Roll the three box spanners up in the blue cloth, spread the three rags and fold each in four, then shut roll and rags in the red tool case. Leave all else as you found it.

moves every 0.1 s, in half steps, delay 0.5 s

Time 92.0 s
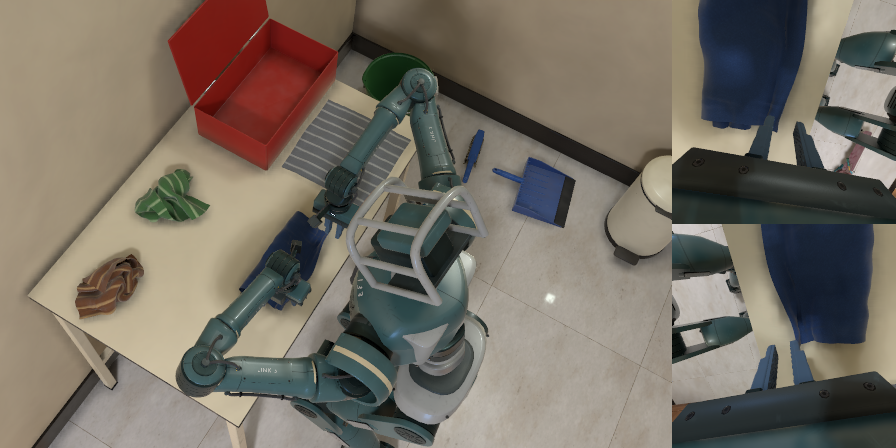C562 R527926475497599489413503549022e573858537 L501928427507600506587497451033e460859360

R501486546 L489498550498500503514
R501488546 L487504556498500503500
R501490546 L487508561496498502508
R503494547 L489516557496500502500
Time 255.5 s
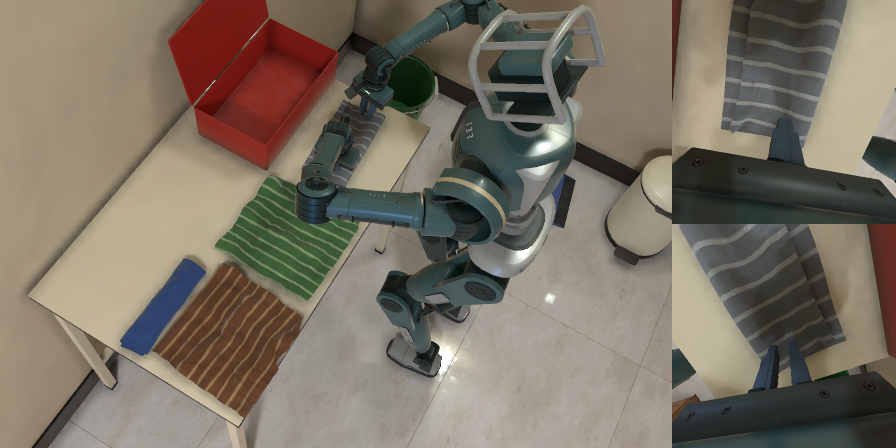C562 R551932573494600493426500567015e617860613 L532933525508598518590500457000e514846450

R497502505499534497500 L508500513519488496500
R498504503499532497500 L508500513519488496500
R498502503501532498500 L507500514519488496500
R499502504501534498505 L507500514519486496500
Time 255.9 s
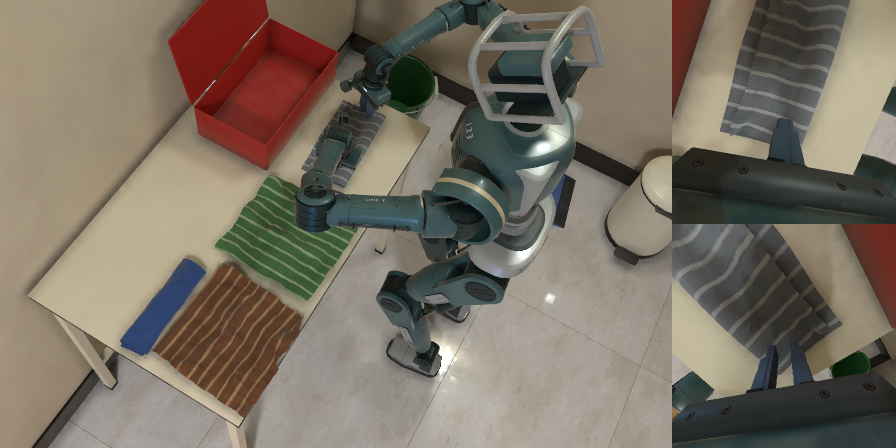C562 R550931574495600495445502584018e616861613 L533932528509595531594502466000e513847445

R497502505499534497500 L507500514518486495500
R497502505499534497500 L507500514518488495500
R498500503501532498500 L507498514519488496500
R498502503502532497504 L507498514519488496500
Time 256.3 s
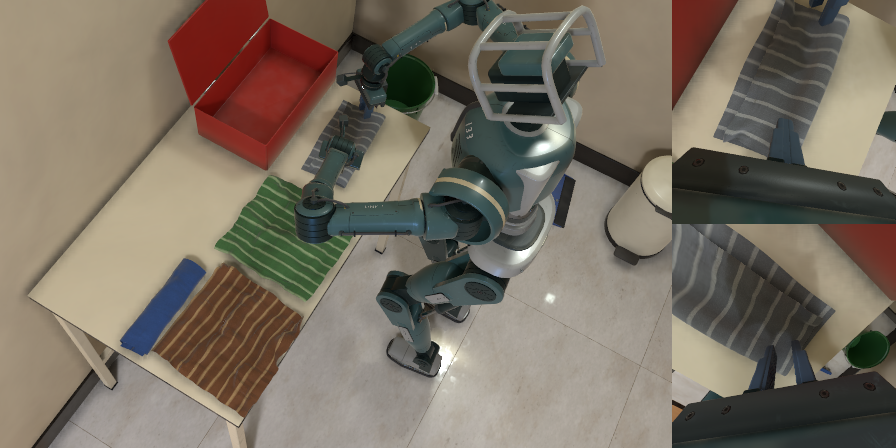C562 R550932575496600496468502595022e615861612 L535932531508589545597503476000e514851441

R498502503501534496500 L506500513519488496500
R498502503499534497503 L506502513518488498500
R499502504501532498500 L504502512517488497500
R499502504501532498500 L505504510514490497500
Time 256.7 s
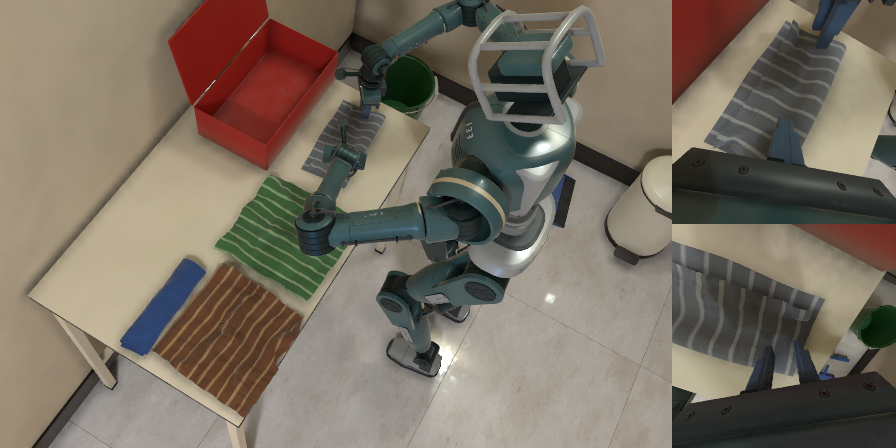C562 R549932576497600497494502600027e615862612 L536932534506581558599502486000e515857436

R498504503499532497500 L503508509508494498500
R498506503499528497500 L501512510
R499512502501516498500 L499514509e500504512
R500516500 L500514507
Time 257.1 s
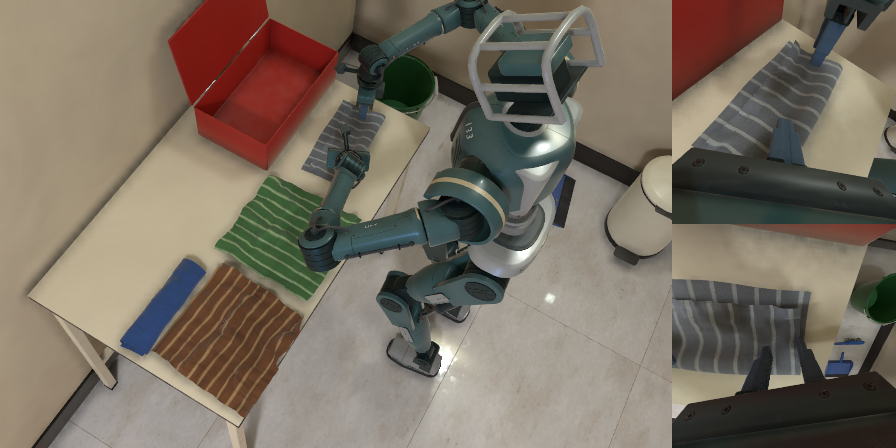C562 R549932577498600499520502598034e614863611 L538932538502572570600501496000e518867431

R500520500 L500514507
R500520500 L500514507
R500512500 L501508506
hold
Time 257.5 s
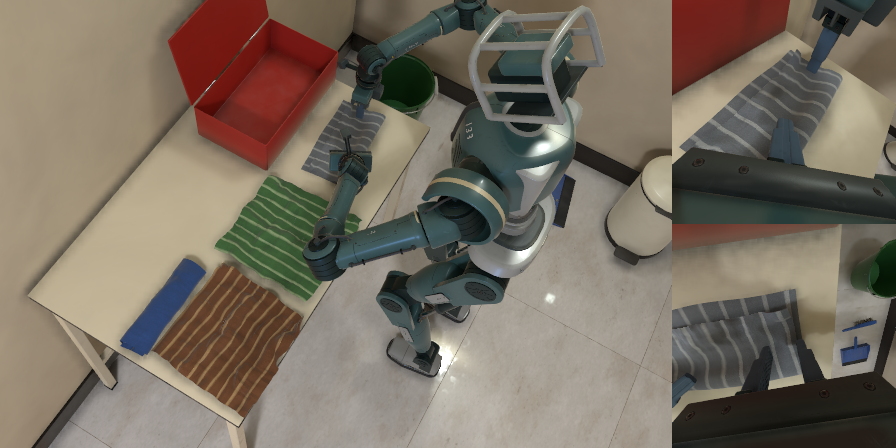C562 R549933578500600499543501590034e614864611 L538933540500567574600500501000e521873430

hold
hold
L498504499
L498506499
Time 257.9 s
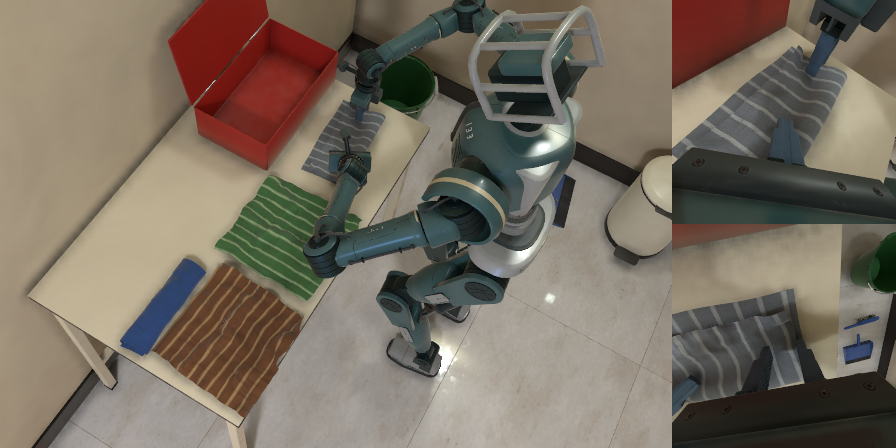C562 R549937578500600500545500589034e613866610 L538936542500567574600500501000e521875432

L500508500
L502508501
L500506500
L500506500
L500500500
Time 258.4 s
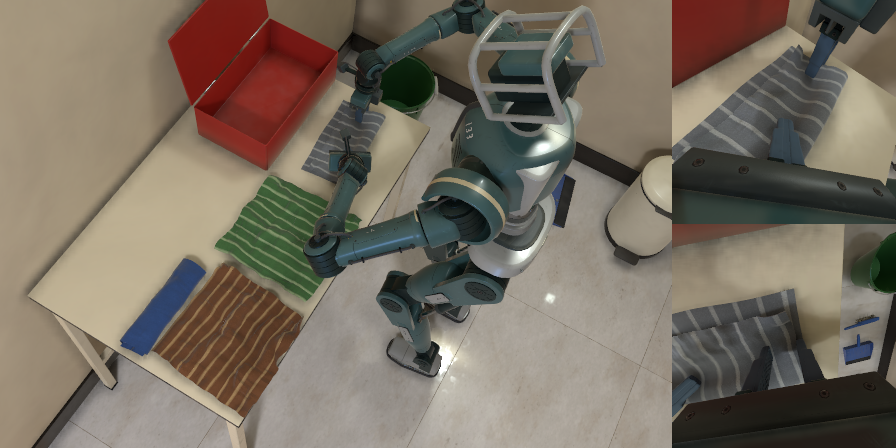C562 R549938578500600500544500590034e613866610 L538937542500567574600500501000e521875433

hold
hold
hold
hold
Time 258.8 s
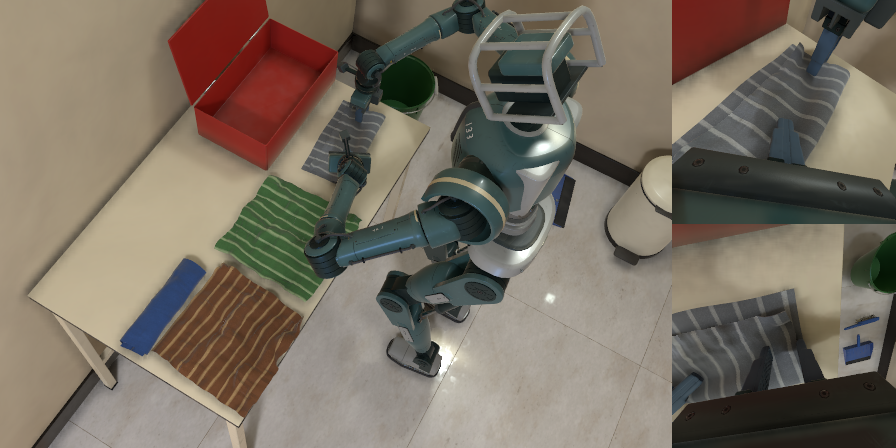C562 R549938578500600500544500590034e613866610 L538938542499567574600500501000e522876433

hold
R500502500
R500504500
R500506500
R500508500
R500508500
R500506500
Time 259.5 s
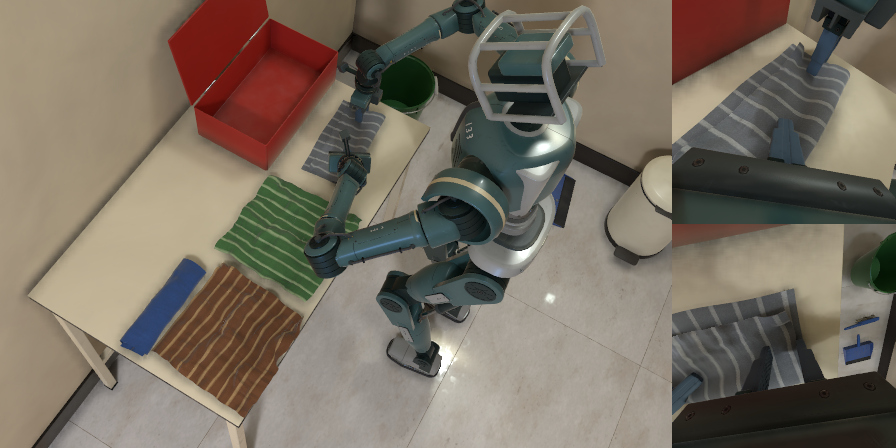C562 R549938578500600500544500590034e613866610 L538938542500567574600500501000e522876433

R500508500
hold
R501508498500500500497
R499508497500500500497
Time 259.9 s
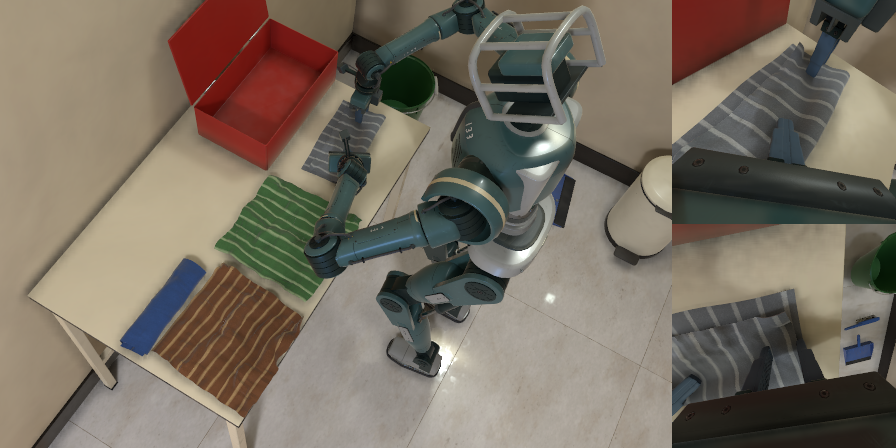C562 R549939578500600500544500590034e613867610 L538938542500567574600500501000e522876433

R499506494498500499494
R497506493
R498506492500500500495
R498508492
R498506492497500501494
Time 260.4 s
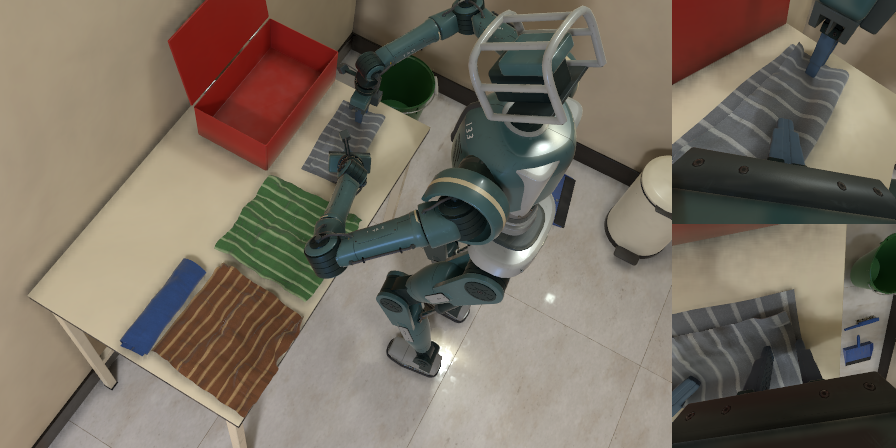C562 R548939578500600500545500590031e613867609 L538938542499567574600500501000e522876433

R499506494
R499508494498500499495
R497508493
R498506492500500500495
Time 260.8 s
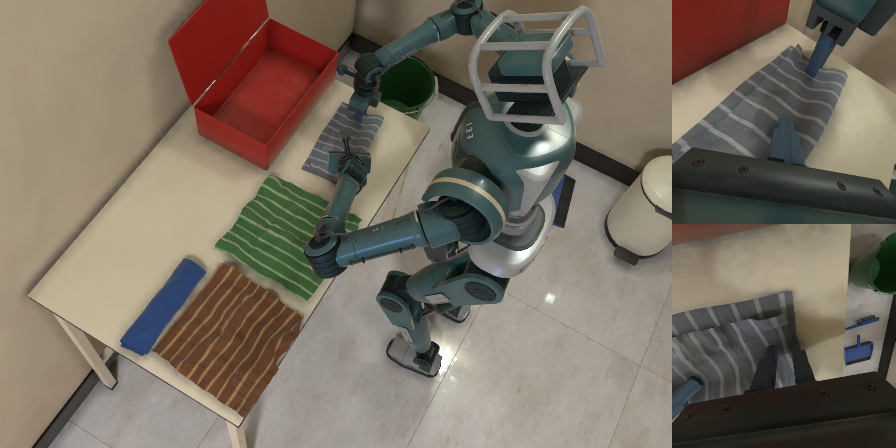C562 R548939577500600501545499590021e612867609 L538938542499567574600500501000e522876433

R498506492500500500495
R500508493500500500495
hold
R501506498
